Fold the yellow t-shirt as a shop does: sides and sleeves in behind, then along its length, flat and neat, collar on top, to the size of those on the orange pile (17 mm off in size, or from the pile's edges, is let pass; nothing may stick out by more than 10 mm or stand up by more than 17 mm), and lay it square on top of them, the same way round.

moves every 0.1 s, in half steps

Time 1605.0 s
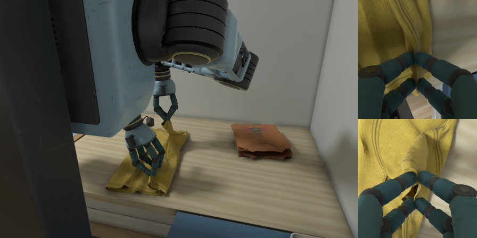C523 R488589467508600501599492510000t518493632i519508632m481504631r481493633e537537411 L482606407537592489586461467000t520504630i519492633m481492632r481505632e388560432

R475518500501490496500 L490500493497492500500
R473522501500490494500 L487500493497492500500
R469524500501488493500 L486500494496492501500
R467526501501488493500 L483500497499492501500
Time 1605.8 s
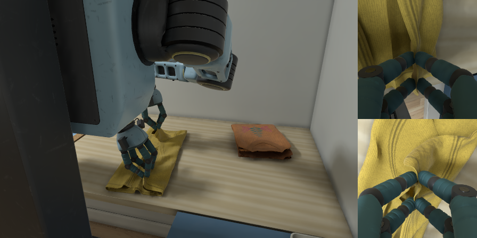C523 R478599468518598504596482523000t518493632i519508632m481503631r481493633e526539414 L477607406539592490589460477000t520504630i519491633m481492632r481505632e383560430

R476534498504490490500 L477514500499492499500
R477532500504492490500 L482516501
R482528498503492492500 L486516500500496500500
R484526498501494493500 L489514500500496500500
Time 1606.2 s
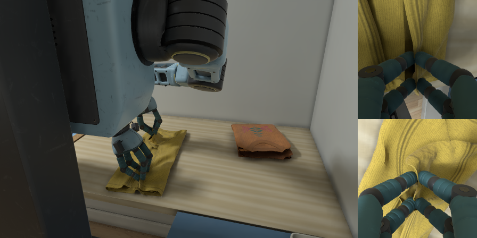C523 R475604468523597506593477527000t518493632i519508632m481503631r481493633e520540415 L474610407539591491589460480000t520504630i519491633m481492632r481505632e378560428

R487522498503496494500 L490512498
R490520498 L492510500500496500500
R492516497503498497500 L493508499
R493514499503498497500 L494506500
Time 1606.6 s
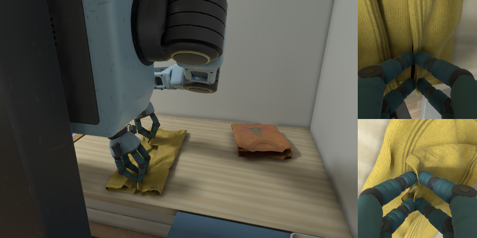C523 R473608468525596507592474528000t518493632i519508632m481503631r481493633e516541415 L472612407540591492590460482000t520504630i519491633m481492632r481505632e376560427

L496504499
L499502499
R500500497
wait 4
R503500497
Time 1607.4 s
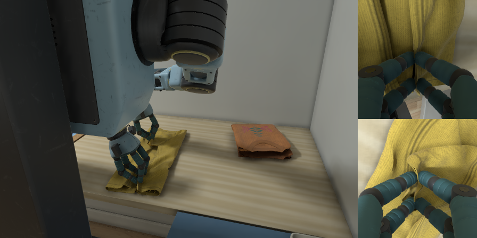C523 R472609468526596509592473529000t518493632i519508632m481503631r481493633e515541415 L472612407540592492590460482000t520504630i519491633m481492632r481505632e376560427

hold
hold
hold
hold
R501504499497500503500 L499504499501498507500
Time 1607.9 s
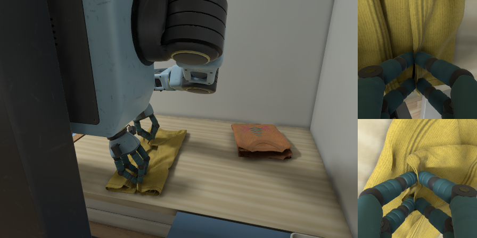C523 R472609468526596509592473529000t518493632i519508632m481503631r481493633e515541415 L472612407539592492590460482000t520504630i519491633m481492632r481505632e376560427

R499510499496500507500 L497506500504498516500
R499514499496500513500 L499508501505500526500
R499514499496500516500 L499508501505500531500
R501514499496500518500 L500506500505500534500
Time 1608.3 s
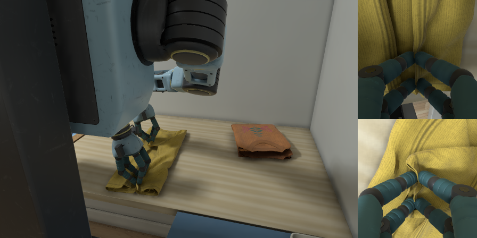C523 R472612468519598506593480529000t518493632i519508632m481503631r481493633e516542414 L471614408526596495595474481000t520504630i519491633m481492632r481505632e382561428

R500512500494500520500t500531478i500456462m500461465r500544461e514516489 L500506500507500533500t499472480i500545461m500542464r500458462
R500510500494500520500t500523485i500465474m500470477r500535473 L501504499507500530500t499480487i500536473m500534475r500467474
R499506499496500518500t500509494i500484490m500489492r500516490 L499502499505500523500t499494496i500517490m500515491r500487491
R497504497496500516500t500492499i500507498m500511500r500493498 L497500497504500518500t499512501i500494498m500493499r500510499
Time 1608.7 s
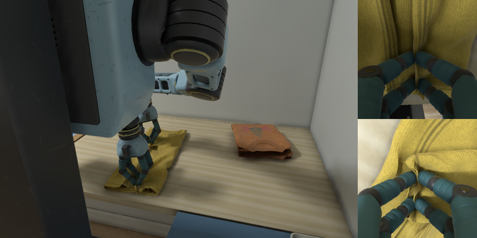C523 R471614468508600502595492530000t518492631i519508631m481504630r481492632e518544412 L471615408510599498598490481000t520505630i519491632m481492631r481506632e391562429

R496502496496500513500t500496500i500504499m500509501r500496498 L496500499503500514500t499507501i500497498m500496499r500506499
R496502496496500510500t501489501i500512500m500516502r500489499 L496500499501500513500t499514501i500489499m500489500r500513499
R493502496499500507500t500493501i500509501m500510501r500492500 L493500501503500511500t500508501i500492500r500509500
R492502494499500507500i500506500m500506500 L492500500503500509500t500505500m500494500r500506500
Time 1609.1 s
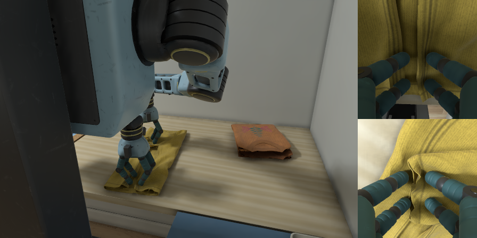C523 R471614468503600500595497530018t519483631i519517631m481517631r481483631e520545412 L470615408503600499598497481018t519518631i519484631m481484631r481517631e395562430

R489500494t500499500i500501500m500501500 L489500500501500507500m500498500
R486498494 L486500500
R485498493 L482500501
R483500491 L482500501
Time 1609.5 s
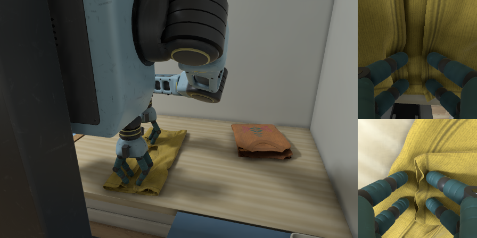C523 R468614467500600500595500530020t519482631i519518631m481518631r481482631e519546412 L467615409500600500598500481021t519518631i519482631m481482631r481519631e395562430

R483500491 L482500501
R482498493 L484500501r500499500
R485496493 L484498501
R486494494 L489494500
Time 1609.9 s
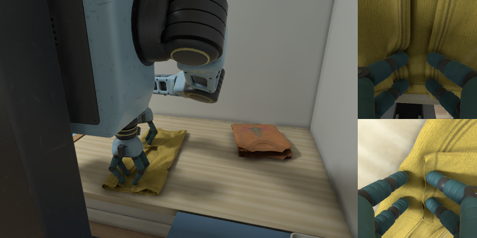C523 R465614466501600500595499530020t519482631i519518631m481518631r481482631e517546412 L464615409500600500598500481021t519518631i519482631m481482631r481518631e392561430

R489490494 L489490500
R490484496 L492486500
R493476496 L492478500
R494470497 L493472499
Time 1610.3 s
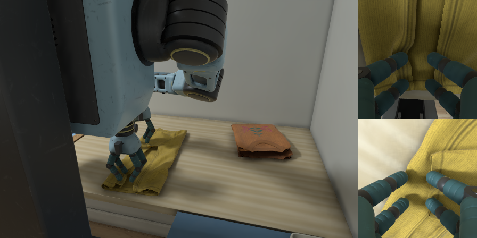C523 R463611466500600500595499530020t519482631i519518631m481518631r481482631e517545412 L463612409500600500598500481021t519518631i519482631m481482631r481518631e390561431

R497466497 L493468499e500486514
R499474496 L494476500e501486516
hold
hold
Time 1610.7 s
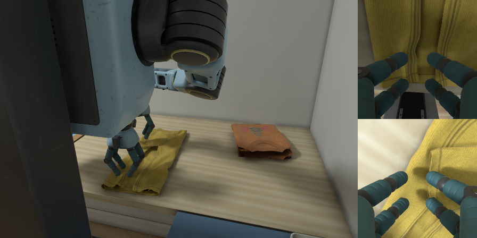C523 R463608466501600500595499530020t519482631i519518631m481518631r481482631e518544413 L462609410500600500598500481021t519518631i519482631m481482631r481518631e390559433

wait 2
R503494494499504501500t500494500i500506500m500506500r500494500 L497498497500496500500t500506500i500494500m500494500r500506500
R507488490500510500500 L496498499500492500500
R510484487500514500500 L494496497500488500500
R513484485500516500500r500498500 L493496499500488500500
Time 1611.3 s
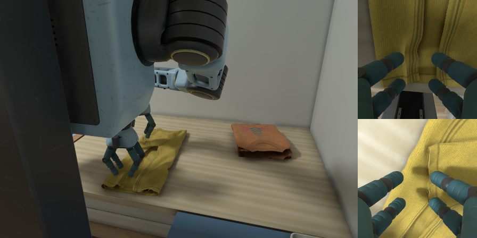C523 R464606465500600500597500526031t519476631i519523631m481523631r481476631e520544413 L461608410500600500599500484031t519524631i519477631m481477631r481523631e389559433

R511484483500516500500 L492496497501488499500
R513484482500518500500 L492496497501486499500r500501500
R513482482500520500500 L492496497500486500500
R514484480500520500500 L492496497500484500500e493494504
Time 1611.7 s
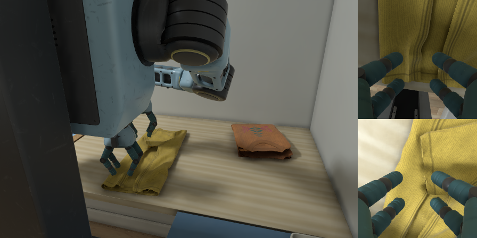C523 R466603462500600500599500515032t519476631i519524631m481524631r481476631e524544412 L460608409501600500600499492033t519524631i519476631m481476631r481524631e387559432

R516486479500522500500 L489496497500484500500e493488510
R516490476500524500500 L489496497500482500500e493486510
R519494473500526500500 L489494497500480500500
R522496471500528500500 L489496497500480500500
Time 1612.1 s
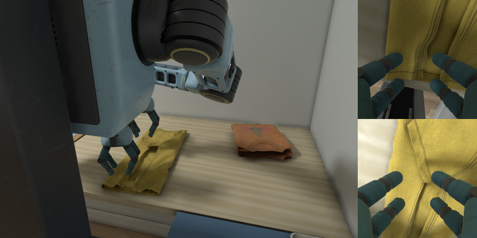C523 R469601458500600500600500501032t519476631i519524631m481524631r481476631e528545409 L458607409501600500600499503033t519524631i519476631m481476631r481524631e386557434

R526496469500530500500 L487496496500478500500
R527496468499532501500 L489496494501476499500
R530498465499534501500 L489496494501474499500
R533498462499534501500 L490496496500472500500
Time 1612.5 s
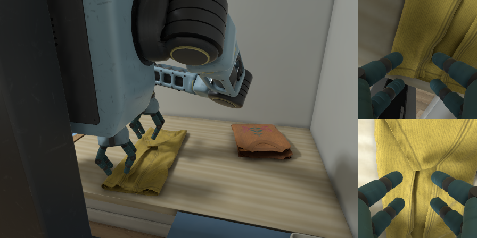C523 R472601454499600500599501485032t519476631i519524631m481524631r481476631e534547406 L456606409501600500599499515033t519524631i519476631m481476631r481524631e383558432

R536498459500536500500 L490496496500472500500e493498501
R536498457500538500500 L492498494500470500500e494492508
R537498455500540500500 L493500493501470499500e496492507
R536498454500542500500e534518458 L494500494501468499500
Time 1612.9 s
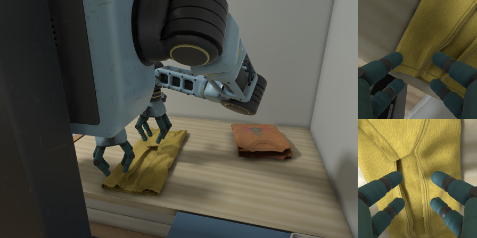C523 R479601446499600501592501461032t519476631i519524631m481524631r481476631e541550400 L454606408502600501594498534033t519524631i519476631m481476631r481524631e382558433

R534498452499544499500 L493500493501468499500
R532498452500544500500 L493500493501468499500e494502497
R529498452500544500500 L493500490501468499500e497496506
R525500451499544501500 L494500491501466499500e499496504
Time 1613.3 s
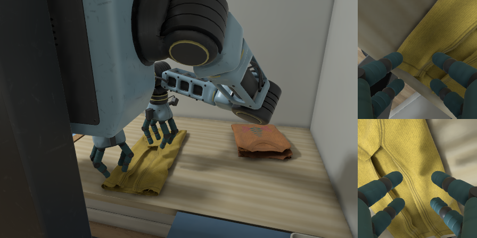C523 R485600438499600502579502438032t519476631i519524631m481524631r481476631e547553392 L453606407502600502586497552033t519524631i519476631m481476631r481524631e381558432

R517500452499544501500 L496500493501466499500e497500497
R510500451500544500500 L496500493501466499500e497500500
R503500452500542500500 L494500491501468499500e500496506
R499502450500542500500 L494500491501468499500e500496506
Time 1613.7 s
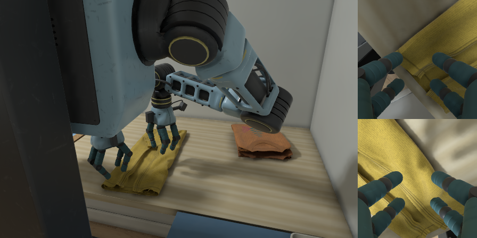C523 R487600431499600502562502422032t519476631i519524631m481524631r481476631e550555385 L453606406503600503575496566033t519524631i519476631m481476631r481524631e381558432

R496502450500542500500 L496500493500468500500e501494507
R496502450500540500500 L497500494500470500500e503492509
R495504449500538500500e510506476 L497500494501470499500
R493506450501538501500e513498482 L497502494501472499500e501500501
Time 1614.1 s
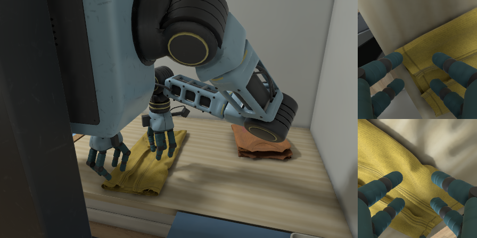C523 R487601421499600503538503408032t519476631i519524631m481524631r481476631e551557380 L452606405502600504559495580033t519524631i519476631m481476631r481524631e381557433

R492508452503536500500e511500483 L497502494501472499500e501496504
R492506455503534500500e506504480 L499502496501474499500e507490510
R492508455500532500500e504502484 L500502497501476499500
R492506457500530500500e507498490 L499502496500478500500
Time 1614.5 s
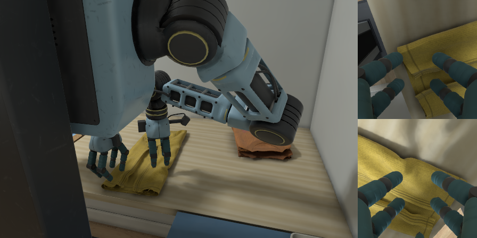C523 R486602414500600505518505402032t519476631i519524631m481524631r481476631e553557376 L452607405503600506546494589033t519524631i519476631m481476631r481524631e382556434

R492508460500526500500e506500492 L499502496500480500500e503502500
R492508463500524500500e502504487 L499504496500480500500e506498503
R492508466500524500500e500506489 L500504497501482499500
R492506469500522500500e500504492 L500504497501484499500e507494507
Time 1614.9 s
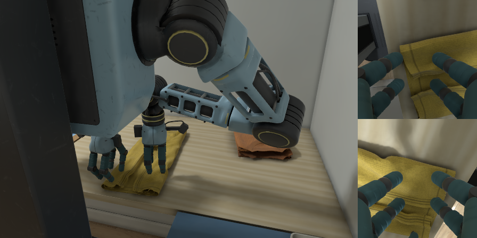C523 R484604407500600505502505400032t519476631i519524631m481524631r481476631e554558374 L452607404502600506535494594033t519524631i519476631m481476631r481524631e382556434

R490508473501520501500e501502496 L500502497501484499500
R489510474501518501500e500502497 L500502497500486500500
R488512476503518500500e497502500 L500502497500486500500
R488514476501516499500e496502501 L500502497500488500500
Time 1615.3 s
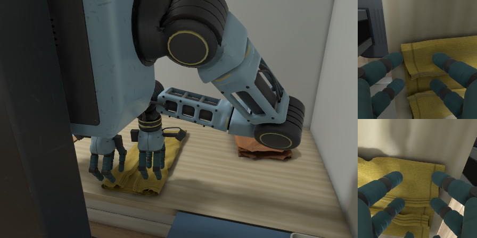C523 R483605403500600506491506401032t519476631i519524631m481524631r481476631e554558374 L452608404502600506526493596033t519524631i519476631m481476631r481524631e383556434

R486516477501516499500e494502503 L500502497501488499500e506500500
R487516479500514500500e496504504 L500502497500488500500
R490510484501510501500e497502503 L500502497e507496507
hold
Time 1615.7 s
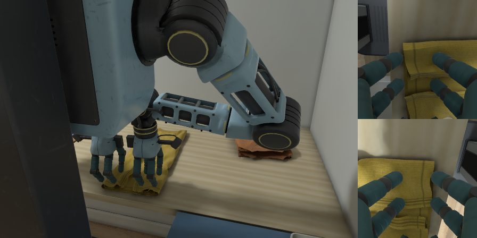C523 R481608400501600506483507402032t519476631i519524631m481524631r481476631e553559374 L452608404501600507520493598033t519524631i519476631m481476631r481524631e384556434

R499500496500502500500
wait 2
R499500499
hold
R497500500
